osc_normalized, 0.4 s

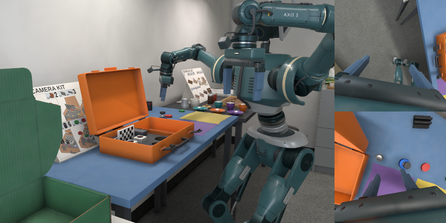R 317 -424 160, 7 -15 -99, -34 -93 12, 56. L 461 351 299, 0 0 -100, 0 -100 0, 110. Base. Camera 1009 965 417, -45 -87 -21, -89 46 1

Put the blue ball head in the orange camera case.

[-0.087, -0.211, -0.027, -0.008, 0.069, 0.285, -0.01, 0.000, 0.000, 0.000, 0.000, 0.000, 0.000, -1.00, 0.000, 0.000, 0.000]
